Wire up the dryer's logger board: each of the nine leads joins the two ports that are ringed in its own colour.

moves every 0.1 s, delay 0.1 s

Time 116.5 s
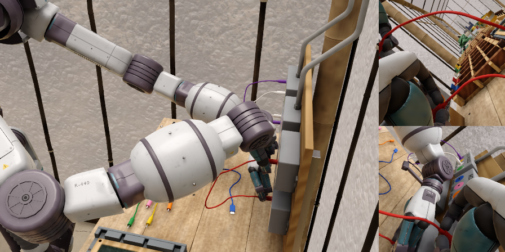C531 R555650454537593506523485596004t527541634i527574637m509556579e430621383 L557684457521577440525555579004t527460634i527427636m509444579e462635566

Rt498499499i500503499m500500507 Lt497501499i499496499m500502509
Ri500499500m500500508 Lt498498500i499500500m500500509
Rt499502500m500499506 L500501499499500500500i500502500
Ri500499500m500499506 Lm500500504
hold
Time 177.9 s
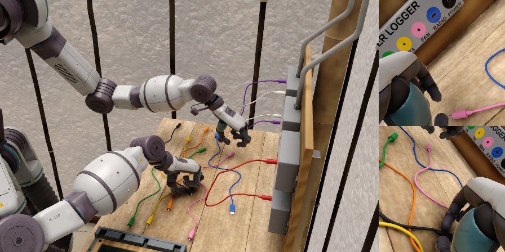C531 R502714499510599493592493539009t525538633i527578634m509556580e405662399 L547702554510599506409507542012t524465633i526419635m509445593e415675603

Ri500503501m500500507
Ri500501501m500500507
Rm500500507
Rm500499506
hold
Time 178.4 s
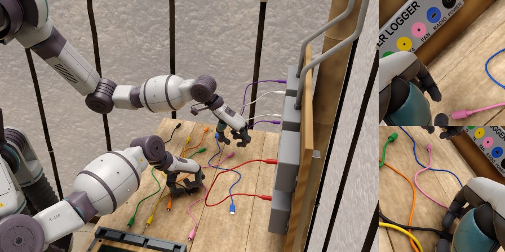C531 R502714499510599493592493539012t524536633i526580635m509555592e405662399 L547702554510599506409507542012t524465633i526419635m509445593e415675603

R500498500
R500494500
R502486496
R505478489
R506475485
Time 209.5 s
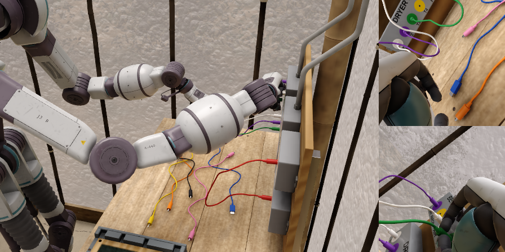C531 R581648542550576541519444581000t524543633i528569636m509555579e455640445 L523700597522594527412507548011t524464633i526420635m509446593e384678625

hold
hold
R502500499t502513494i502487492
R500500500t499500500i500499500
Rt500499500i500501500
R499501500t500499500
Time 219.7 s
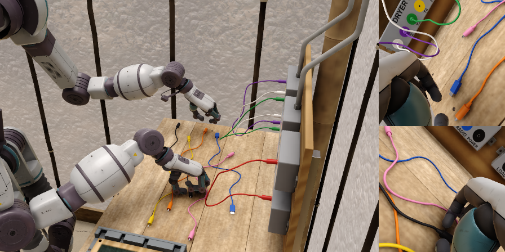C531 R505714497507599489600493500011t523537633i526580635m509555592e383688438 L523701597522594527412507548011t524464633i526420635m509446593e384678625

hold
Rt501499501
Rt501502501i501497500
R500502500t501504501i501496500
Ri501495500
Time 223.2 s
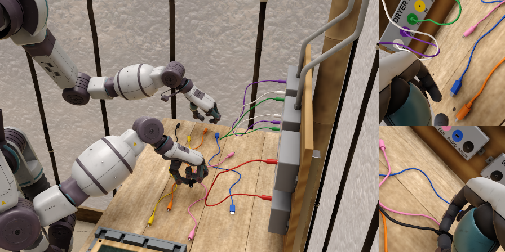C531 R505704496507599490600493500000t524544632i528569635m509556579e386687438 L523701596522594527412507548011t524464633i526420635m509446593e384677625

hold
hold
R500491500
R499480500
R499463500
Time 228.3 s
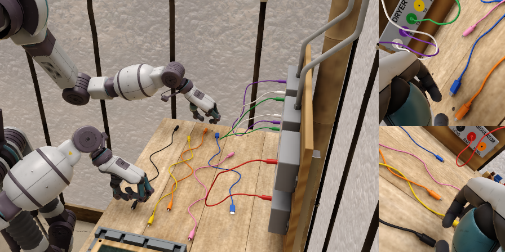C531 R458704477504599489596493474011t524536633i526581635m509554593e345685420 L523701596522594527412507548011t524464633i526420635m509446593e384678625

hold
hold
hold
hold
R507498499 L500498499498498501500
R516496499500499500500 L500495498496496502500
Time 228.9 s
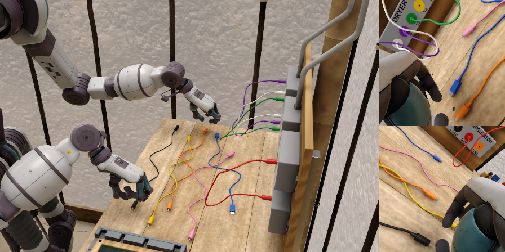C531 R458703477504599488596493474011t524536633i526581635m509554593e346685419 L523701597522594527412507548011t524464633i526420635m509446593e384678625

R530493499 L500490496493494503500
R539492499500499500500 L500490495491493504500
R546490498500499500500e543502506 L500496495490492504500
R545491498500498500500e543500504 L500505495492493503500
R541498497e535499504 L499510497495496502500
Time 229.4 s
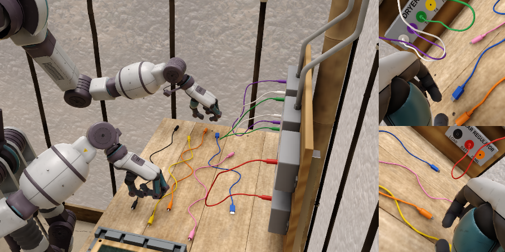C531 R476699476504599488597493476011t524536633i526581635m509554593e364686422 L523698594514598516407507537011t524464633i526420635m509446593e386679620

R532506498e523500505 L499511499
R519510499
R506511501 L500502500
R500508501
hold
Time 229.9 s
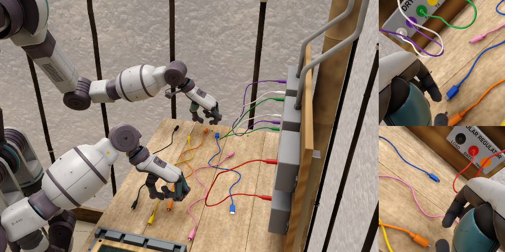C531 R487703475504599488597493477011t524536633i526581635m509554593e370686424 L522701593512598513406507534011t524464633i526420635m509446593e385680619

hold
hold
hold
hold
R501506504 L498507498500499500500
R502512509 L496514496501498500500
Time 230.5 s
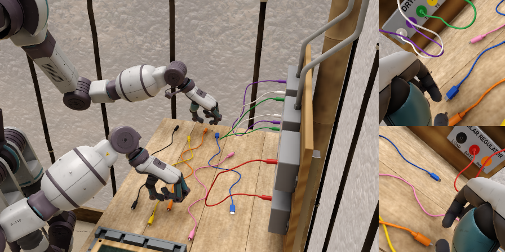C531 R487703475505599488597493477011t524536633i526581635m509554593e369686424 L523701593513598514406507534011t524464633i526420635m509446593e385680619

R502518513 L495521494501497500500
R502519514499501500500 L496521495500497500500e491508486
R502520510 L497521497500498500500
R501518506 L499518500
R501513502 L500511504
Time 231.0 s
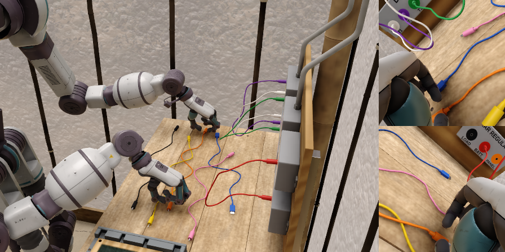C531 R488712481504599487597493476011t524536633i526581635m509554593e369688429 L521711591512598515405507530011t524464633i526420635m509446593e381683614

R500509501 L501506505
R500505500 L501503505
Rt501500500
Rt501498501i500499500 Lt501500501
Rt501501500i501496499m500500498 Li500502499m500500499
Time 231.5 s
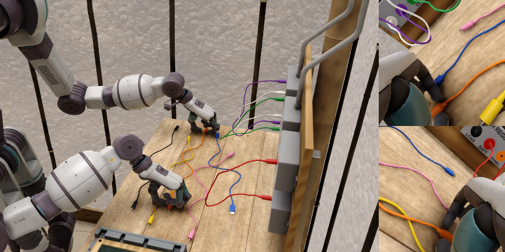C531 R488714481504599488597493476010t523537632i526580635m509554593e368688429 L521713593512598515405507531010t524464632i526420635m509446593e381683615

Rt501505499i501493498m500499496 Lt501496499i501505498m500500497
Rt501507498i501492497 Lt500493498i501508497m500501496
R501502499t502510497i502491496m500500496 Lt501490497i502510497m500500496
Rt502510497i501492497m500500496 L502502500t501491497i501508497m500500496
Rt502509498i501494498m500500496 Lt501493498i501507498m500500496
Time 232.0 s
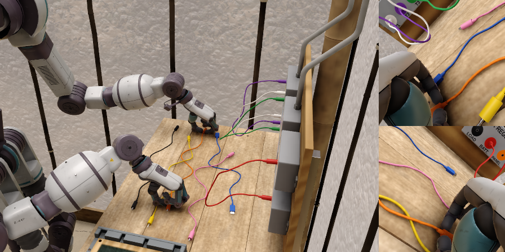C531 R488715481504599488597493476000t524543630i528571632m509553587e368688429 L521713593512598515405507531000t525457630i527428632m509446588e381683615

Rt502508498i501494498m500500496 Lt501493498i501507498m500500496
Rt501509498i501493498m500500496 Lt501492498i501508498m500500496
Rt501509497i501492497m500500496 Lt501491497i502509497m500500496
Rt501510497i501491497m500501497 Lt501490497m500500496
Rm500501498 Li502510496m500499497
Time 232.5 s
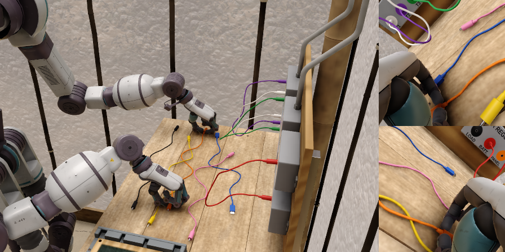C531 R488715481504599488597493476000t524544631i527571633m509554581e368688429 L521713593512598515405507531000t525456631i528429634m509446581e381683615

Ri502490496m500502498 Lt501490496m500499498
Rt502511496
hold
hold
hold
R501500500 L500501500
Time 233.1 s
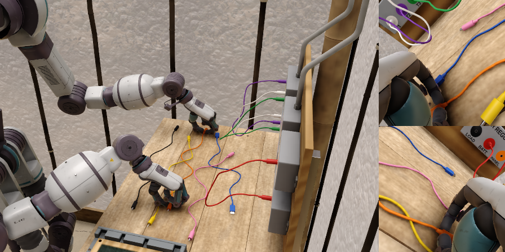C531 R488714481505599488597493476000t524545632i528571634m509556579e368688429 L521713593512598515405507530000t525455632i528429634m509445579e381683615

R500496500 L500497500
R500490500 L500491500
R501483499e507498497 L501483500t501492497m500499499
R501479500e509497497 L500478500t501495499i500506497
R500479500 L500479499t501497499i500504497
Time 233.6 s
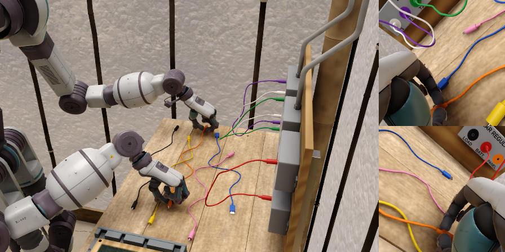C531 R488709481505599488597492476000t524545632i528571635m509556579e370688429 L521707593512598515405507531000t524456632i528429635m509444579e382682616

R499482500 L500482499
R499490500 L500489500
R500496500 Li501504498
hold
hold
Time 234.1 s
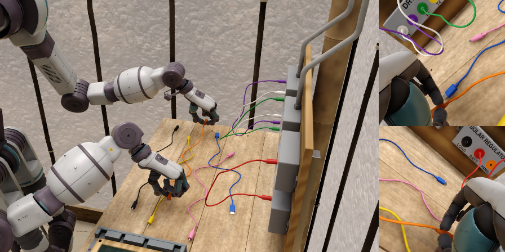C531 R488704481504599488597493476000t524545632i528571635m509556579e372687429 L521702593512598515405507531000t525456632i527429634m509444579e384681617

hold
R489498500 L490498498497501501500
R478496500501501501500 L480496497494502502500
R471496499 L474495497494502502500
R471496498500501500500 L473495497497502501500t501495498i501506497
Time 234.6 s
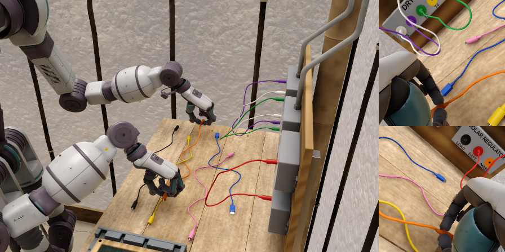C531 R481702481504599489597494475000t524545632i528571635m509556579e367688428 L515701592511599509406507532000t525456632i527429634m509444579e379682619

R472498497 L474497497498502501500t500496499
R472499496500501500500e478498489 L474499497i500505498
R472500494 L473500498t501495498
R470501492 L471502497i501505498e473503500
R470501490 L470500498t501496498e472502500
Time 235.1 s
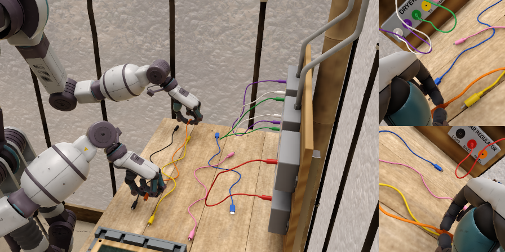C531 R467702479504599489596493474000t524545632i528571635m509556579e354687423 L501700591510599507406507533000t525456633i527429635m509444579e367682621

R469502489 L469501498
R472503489 L472502500
R475502490 L475503500t500495498
R479502492 L479503501
R481502494 L481502501
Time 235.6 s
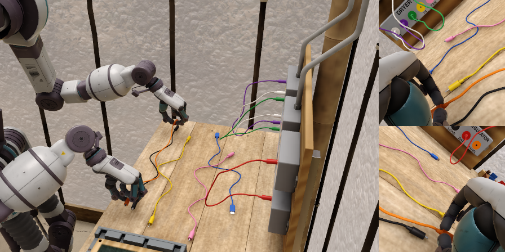C531 R453703474504599489596493474000t524545632i528571635m509556579e340683416 L488701590510599507406507534000t524456633i527429635m509444579e353682622

R483501494 L483501501
R485500494 L484501501i501505497
R486501495e488493490 L485502501
R488500496 L488501501
R490501497 L490501501
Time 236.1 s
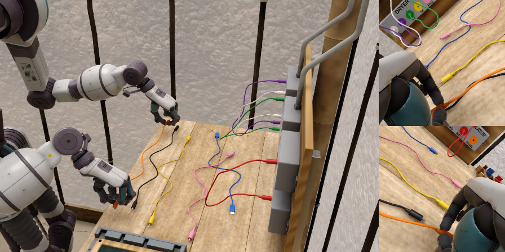C531 R446703471504599488596493475000t524545632i528571635m509556579e333679411 L480701591510599507406507534000t524456633i527429635m509444579e345681623

R492500498 L492501501
L495501501
R498500499
hold
L500500500
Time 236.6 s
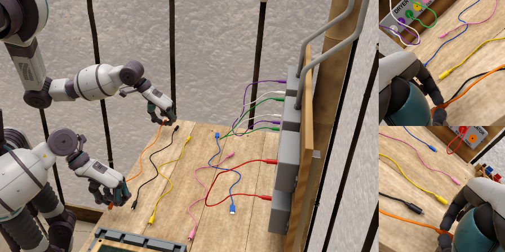C531 R444703470504599488596493474000t524545632i528571635m509556579e331678410 L478702591510599507406507533000t524456633i527429635m509444579e343680623

hold
R500495500 L500495500
R501487500 L501488500
R510479496 L510480495e519503498
R526477489 L525479488501499500500
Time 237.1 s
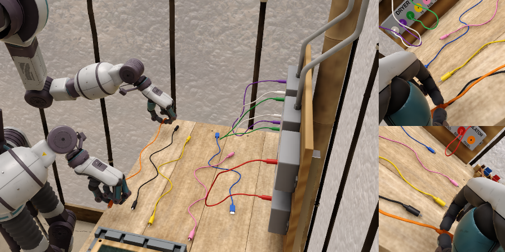C531 R445698470504599488596493474000t524545632i528571635m509556579e333679411 L479697591510599507406507533000t524456633i527429635m509444579e345681624

R541480483e541505496 L539482481502498500500i501506497
R550490479e544503495 L547490477502498500500t501496499i501505497
R553498477e542501494 L549496476501498500500
R553501477e539500495 L548500476501498500500t501494498i501506496
R551506479e534499496 L545506479501498499500t501493497i501507496
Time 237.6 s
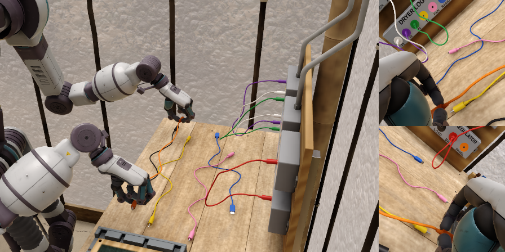C531 R468694460503599488596494474000t524545632i528571635m509556579e354680409 L501693580509599510405506530000t525456633i527429635m509444579e372685615

R548516481 L541518482t501492496i502508495
R540529485 L533532487501499499500t501491496i502510495
R529537491 L523538492t501490496i502511494
R518538496 L514535496t502489496
R508532498 L506529499t501488495i502512493
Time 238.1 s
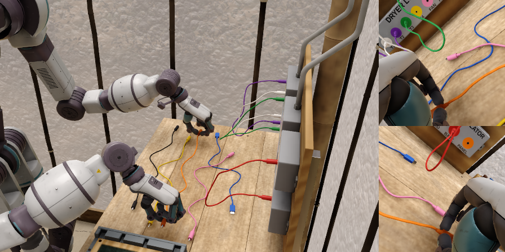C531 R486707453503599488596494474000t524545632i528571635m509556579e362681410 L516706574509599512404505529000t525456633i527429635m509444579e382686607

R503523499 L502520500
R500515500 L500514500t501490496i502511494
R500509500 L500508500t501494498i502507496
Lt501496499i501506497
hold
